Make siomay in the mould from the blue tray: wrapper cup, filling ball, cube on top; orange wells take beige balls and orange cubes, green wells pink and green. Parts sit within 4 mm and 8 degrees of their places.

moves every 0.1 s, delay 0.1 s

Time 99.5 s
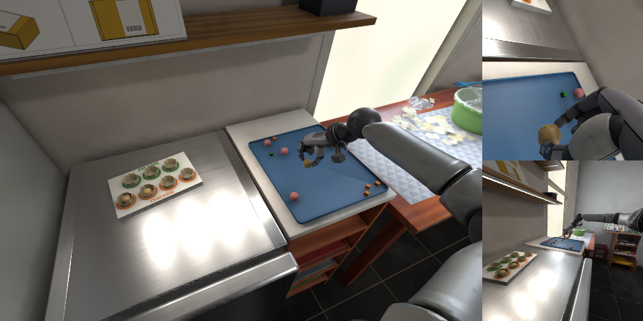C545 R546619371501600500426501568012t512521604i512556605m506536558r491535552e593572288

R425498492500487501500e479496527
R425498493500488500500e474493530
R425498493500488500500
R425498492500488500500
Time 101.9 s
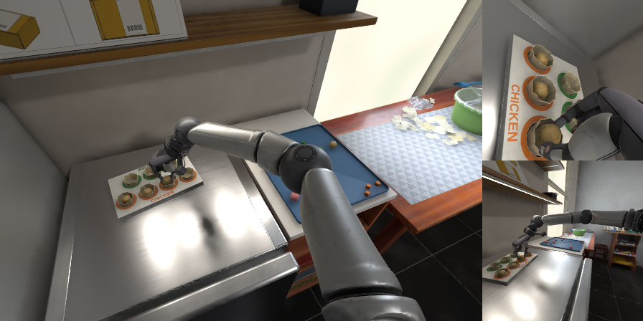C545 R444628362500600500401500516012t512522605i512556605m506536558r491535551e528573320

R500498499t499500500i500499500
Rt500498500i500501500
R499496499t500497500i500503500
R499489498500501500500t500496500i500504500
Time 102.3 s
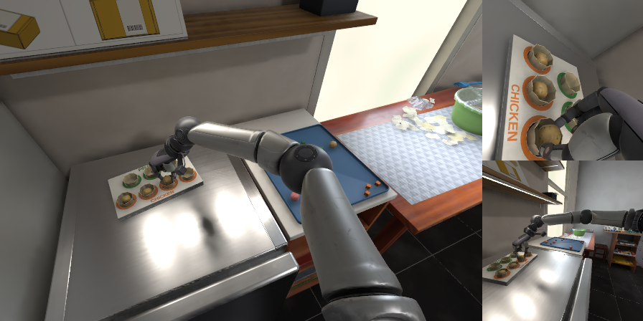C545 R444628362500600500401500517014t512520605i512557605m506536558r491535551e528573320

R496482496500503500500t500493500i500508500m500500501r500500501
R486479489500505500500t501486500i500515500m500500502r500499502
R474482481500507500500t501479500i500522500m500500503r500499503
R466490476501507500500m500500503
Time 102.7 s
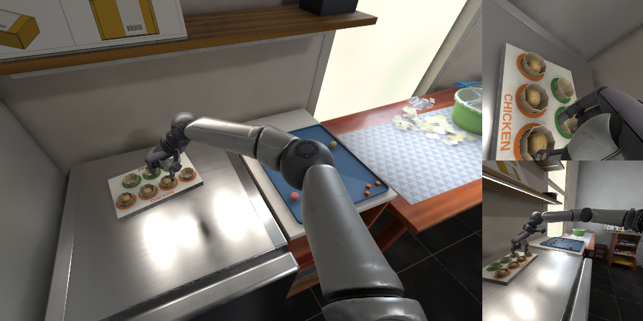C545 R441622360500600500402500521036t512506605i512573606m506536560r491534553e527569319

R465498476501507500500r500500502e478491496
R475502483e484497497
R486502490500503500500
Rm500500501
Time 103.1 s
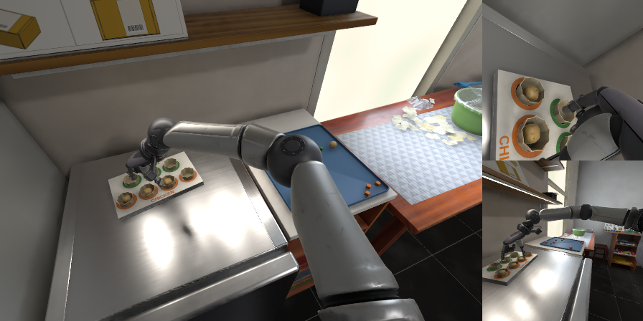C545 R433622354500600500404500527051t513496605i512583605m506536562r491534555e522567319

hold
hold
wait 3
R500511499t500508500i500492500
R500522498t500511500i500489500
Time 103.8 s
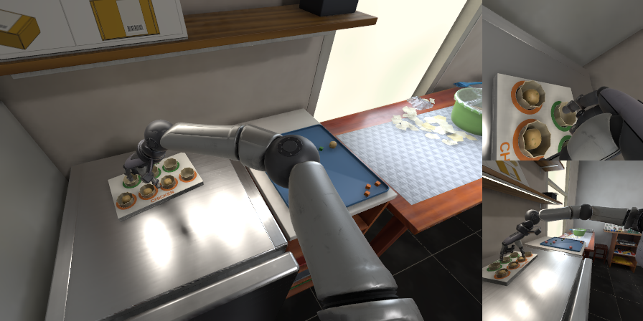C545 R432622354500600500404500527051t513496605i512583605m506536563r491534555e521567318

R500526498t500510500i500490500
R499522498t500509500i500490500
R500514499t500509500i500489500
Rt500509500
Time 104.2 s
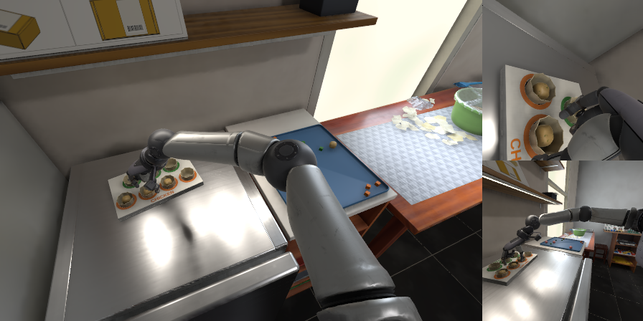C545 R432629354500600500404500527033t513507605i512570606m506536563r491534555e520570318

Rt500508500i500498500
R500500498t500497499i501496499m500500499r500500499
Rm500500498r500500498
Rt500501499i501491499
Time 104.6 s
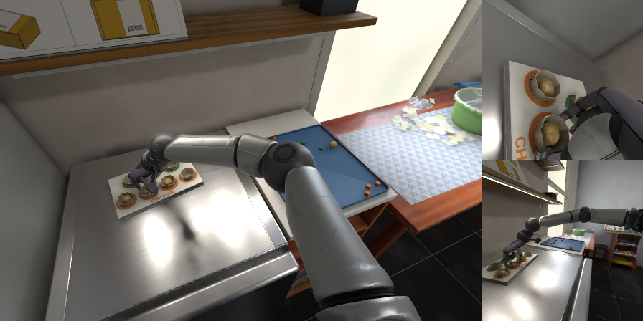C545 R432631354500600500404500527024t513514605i512565606m506536562r491534555e520570318

Rm500500498r500500498
Rm500500498
hold
Rm500500498r500500499
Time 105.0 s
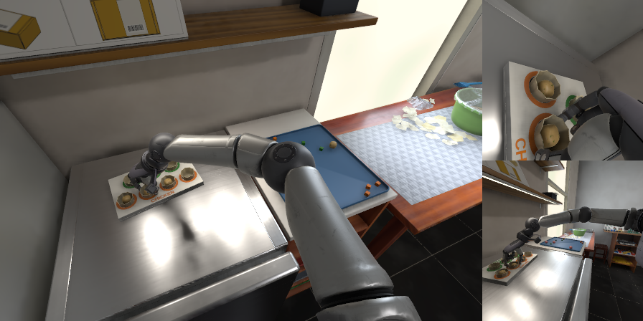C545 R431631354500600500404500527024t513513604i513562605m506536559r491534553e520570318

hold
hold
R501499500
R500499501
R500499501
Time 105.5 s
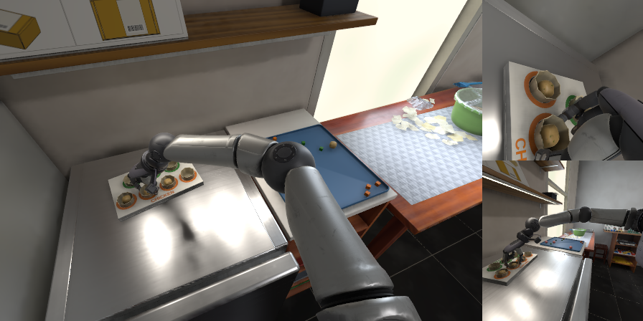C545 R431631354500600500404500527024t513513604i513562605m506536558r491534552e520570318

hold
hold
hold
Rt500501500i500497500
R501500500t499500500i500501500
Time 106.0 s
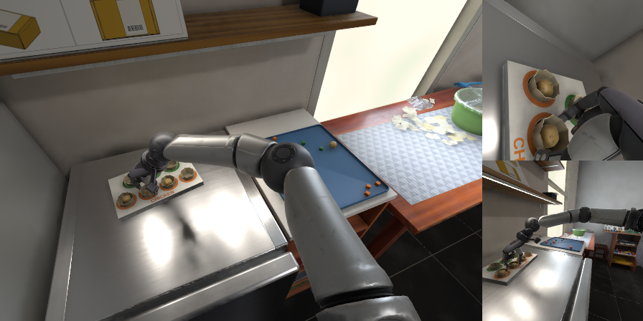C545 R431631354500600500404500527024t513513604i513562605m506536558r491534552e520571318

Rt500498500i500502500
R501498500t500497500i500503500
R503488500t500496500i500503500
R508477502500502500500t500492500i500509500m500500501r500500501
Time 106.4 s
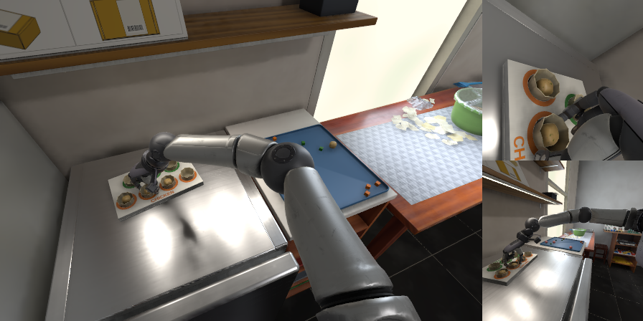C545 R432631354500600500404500527026t513511604i513564606m506536558r491534552e520571318

R524473507500507500500t500495500i500509500m500500503r500500502e527483502
R542476513500512500500r500500503e540481503
R558483519500517500500m500500503e550481502
R566490522500520500500e553482499
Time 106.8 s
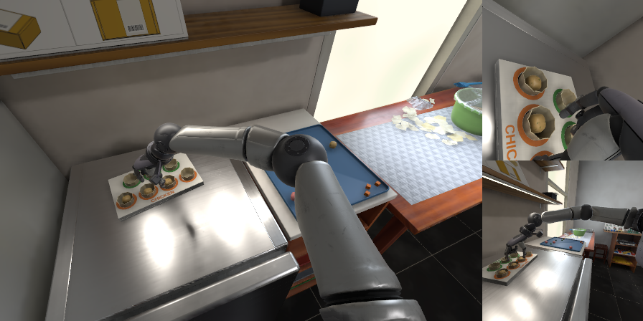C545 R438624357500600500406500533037t513505604i513573606m506536560r491534554e526566319

R569495523500522500500e554484495
R569498523500523500500e552487492
R570498523500523500500e550491490
R570499523500523500500e546494489
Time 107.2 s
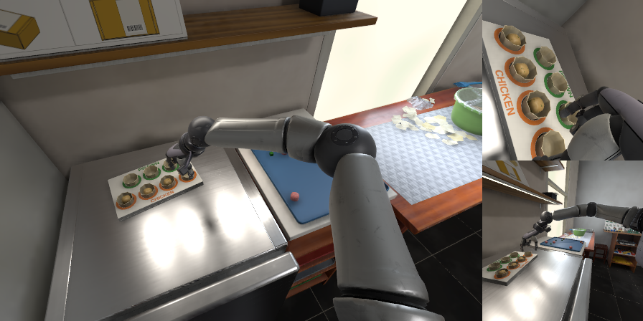C545 R459622364500600500416500554037t513505604i513574606m506536562r491534555e543561318

R570499523500523500500e544496487
R570499523500522500500e541498486
R569498523500522499500e538500485
R569499523500523499500e535502485
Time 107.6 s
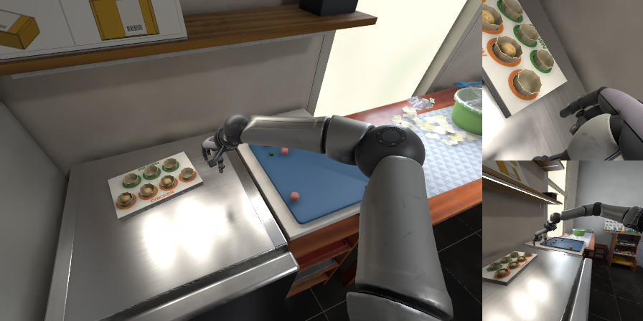C545 R484622373499600500434499575037t513505604i513574606m506536562r491534555e561559313

R570499523500523499500e532504485
R570499524500523500500
R570499524500523500500
R570498524500523500500
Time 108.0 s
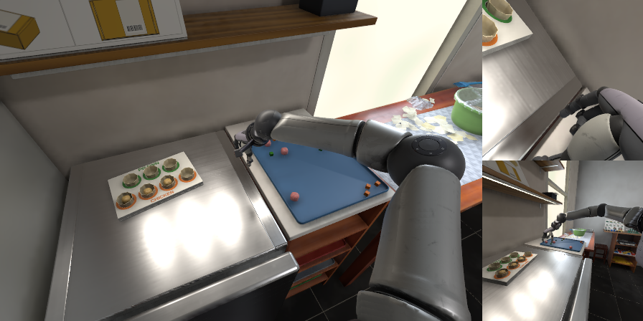C545 R504622380500600500453500588037t513505604i513574606m506536562r491534555e568560309

R570498524500523499500
R570499523500523499500
R570499523500523499500e513509493
R570499523500523500500e510507494
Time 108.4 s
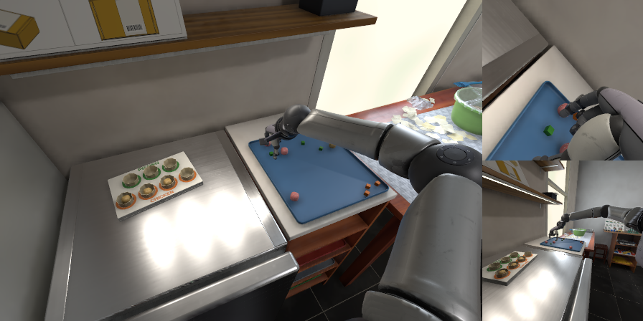C545 R529621389500600500479500598037t513505604i513574606m506536562r491534555e576561305

R570499524500523500500e506508497
R570498524501522500500
R570499524500522499500
R569499523500522499500
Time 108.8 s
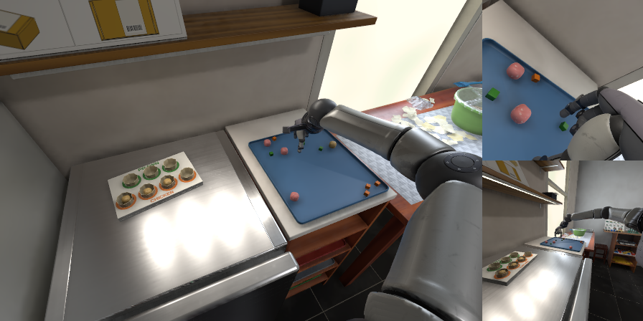C545 R552621397499600500505500600037t513505604i513574606m506536562r491534555e577564304

R569499523500522499500
R567501522501521499500
R557503520501516499500
R545505516501511499500
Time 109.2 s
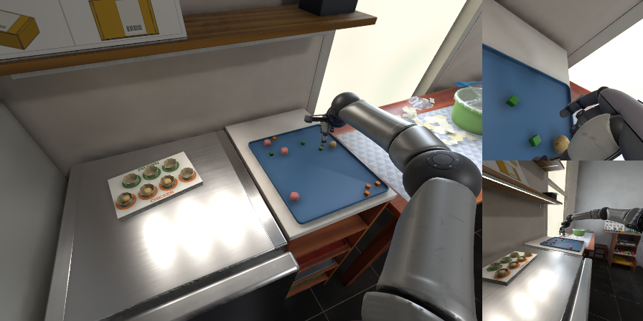C545 R572622404500600499526501597037t513505604i513574606m506536562r491534555e573565307

R528505509
hold
R505500501
hold
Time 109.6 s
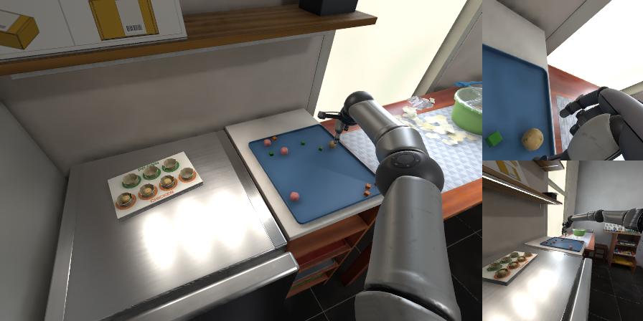C545 R583624408500600500535500594037t513505604i513574606m506536562r491534555e567570312

hold
hold
R498511498500504500500t500505500i500497500
R496522497500507500500t500513500i500489500
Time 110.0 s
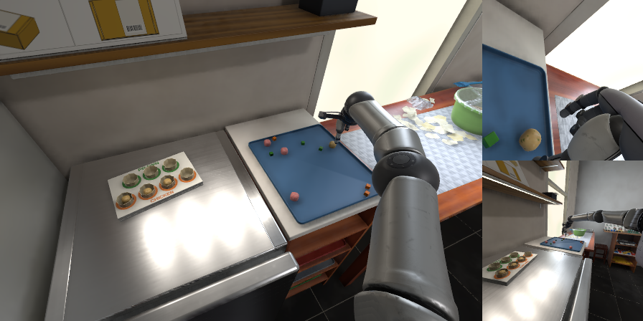C545 R584624408500600500535500594037t513505604i513574606m506536562r491534555e566571312

R496526497500508500500t500513500
R497522497500507500500t500511500i500489500
R499513498500505500500t500509500i500491500
hold
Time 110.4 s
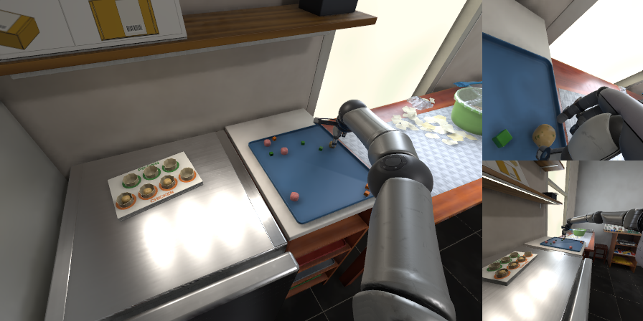C545 R583631408500600500542500591018t513518604i513562606m506536562r491534555e565573313

Rt500502500i500494500
Rt500499500i500497499
Rt500502500i500495499m500500499r500500499
Rt500503499m500500498r500500498
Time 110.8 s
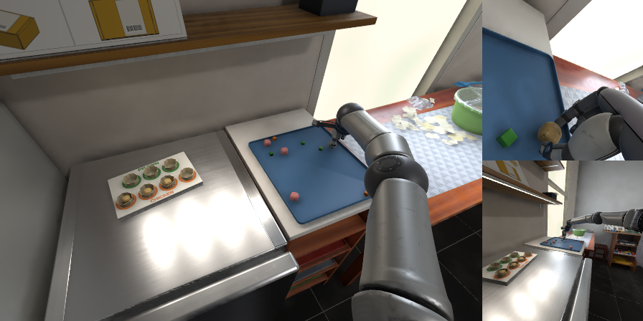C545 R583632408500600500544500590012t512521604i513556605m506536562r491534555e564574313

Rt501505499
Ri501496499m500500498r500500498
hold
Rm500500498
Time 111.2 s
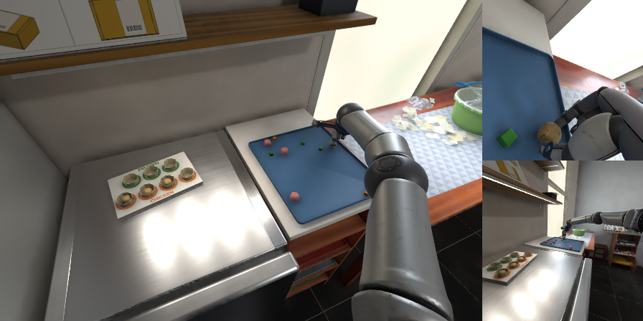C545 R583633408500600500544500590011t513522604i512556605m506536560r491534553e564574313

Rt500503499
hold
hold
hold
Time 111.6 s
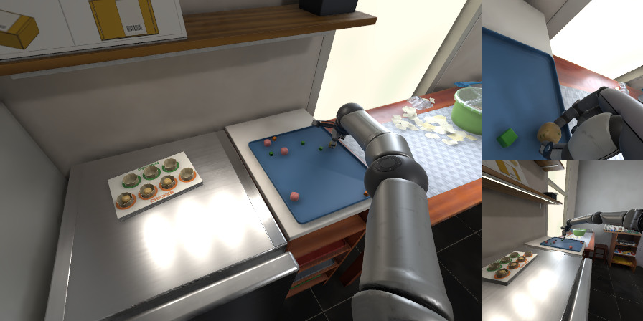C545 R583633408500600500544500590011t513522604i513555605m506536558r491534552e564574313

R499498499
R498498498
hold
R499498498
hold
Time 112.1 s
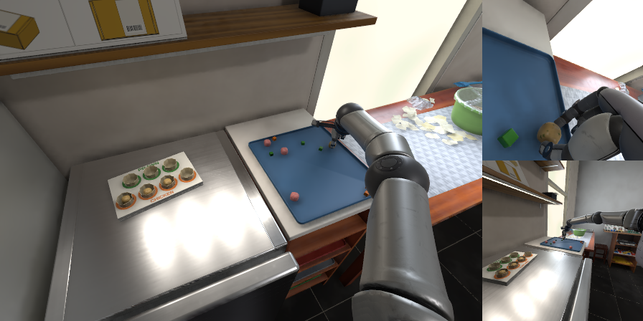C545 R582632407500600500544500590011t513522604i513555605m506536558r491534552e565573313

hold
R499487499
R496476498
R483465494501497500500e517478490
R468462489501493500500e523474486
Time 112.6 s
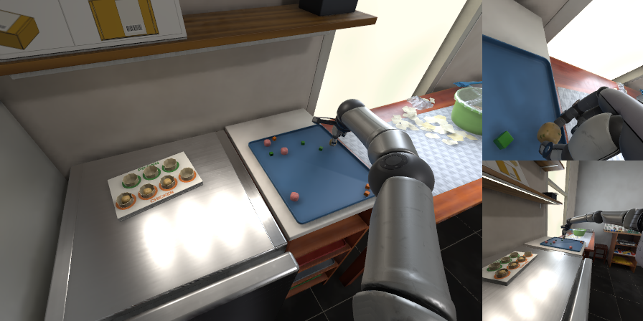C545 R582628407500600500544500590011t513522604i513555605m506536558r491534552e565572312

R452469484500489500500
R441479481500487500500
R435488479500485500500
R432494479500484500500
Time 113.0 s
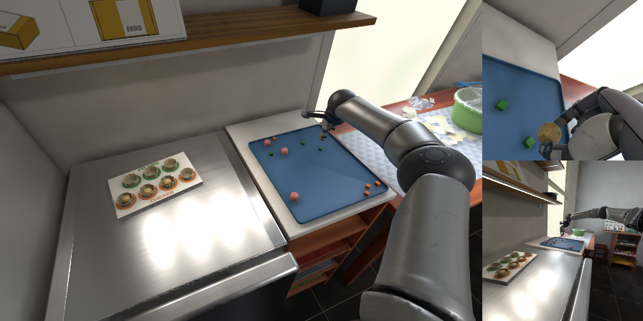C545 R565619402500600500531500595011t513522604i513555605m506536558r491534552e573562307

R431496478500484500500e503492496
R431497478500484500500e499494499
R431497478500484500500e495494502
R431497478500484501500e492493504
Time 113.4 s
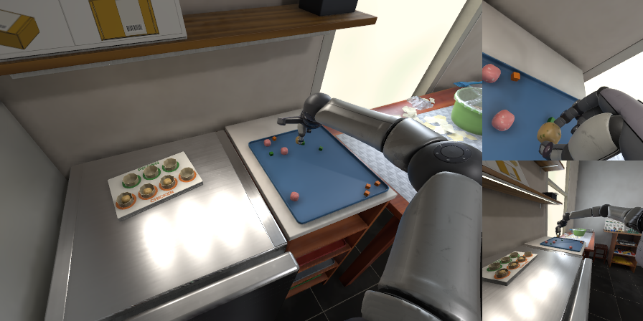C545 R546618397501600500516500599011t513522604i513555605m506536558r491534552e574560306

R431497478500484501500e488492506
R431498478500484501500e484492508
R431498479500484500500e481493509
R431498479500484500500e478495511
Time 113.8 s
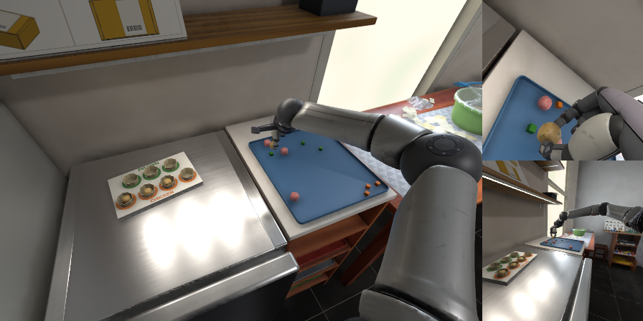C545 R524618390500600500499500600011t513522604i513555605m506536558r491534552e570557308

R431498478499484500500
R431498478499484500500
R431497478500483500500
R431497478500483500500
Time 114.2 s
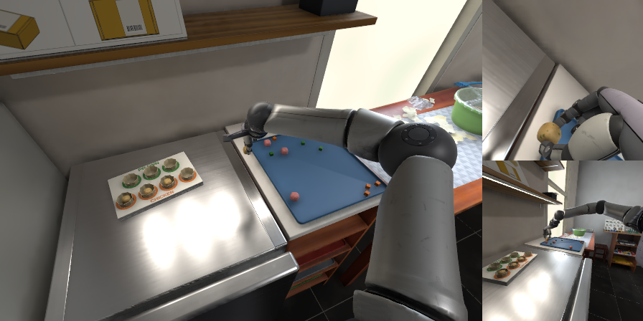C545 R499617383501600500478500598011t513522604i513555605m506536558r491534552e560555312

R431497478500484501500e465497511
R431498478500484500500e463499510
R432499478500484500500e461500509
R432502479500484500500e459502508
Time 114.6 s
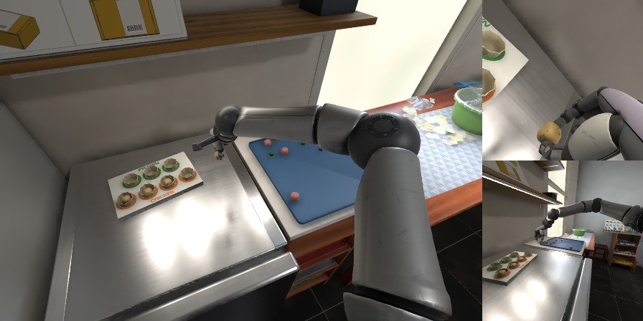C545 R480617377501600500463500593011t513522604i513555605m506536558r491534552e551554315

R437510480500486501500e461507507
R446521482500488501500
R463527488
R479528493
